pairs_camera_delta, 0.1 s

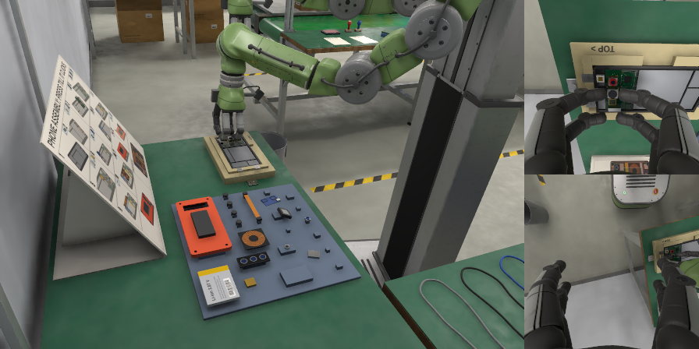R -66 -374 1166, -4 84 54, 12 54 -83, 126, tips 18 -74 147, 18 74 147, -18 74 147, -18 -74 147. L -97 -100 1079, -13 86 50, 34 51 -79, 14, tips 18 15 130, 18 -15 131, -18 -14 130, -18 14 130. Camera 537, 5 -84 -54

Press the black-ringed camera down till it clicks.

R: position x=+0 y=+0 z=+0 | L: position x=+19 y=-4 z=+5 rotation rx=+2.0 ry=+1.6 rz=-3.1 grip=-1 thumb thumb_x=+0 thumb_y=+0 thumb_z=+0 index index_x=+0 index_y=+0 index_z=+0 middle middle_x=+0 middle_y=+0 middle_z=+0 ring ring_x=+0 ring_y=+0 ring_z=+0
